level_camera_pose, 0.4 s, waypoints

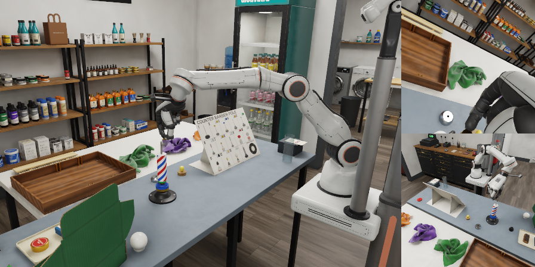R -142 440 1251, -1 100 -1, -45 1 89, 5, tips 24 47 155, 25 83 158, 9 64 89, -14 62 79, -32 60 72. Base. Camera 714, 0 32 95, 100 -1 0
R465610563499600499455501589005t500500500i500500500m500500500r500500500l500500500 B500500500

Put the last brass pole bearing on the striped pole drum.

R461611560498600497455502589000t502515493i503486492m500499500l501500500
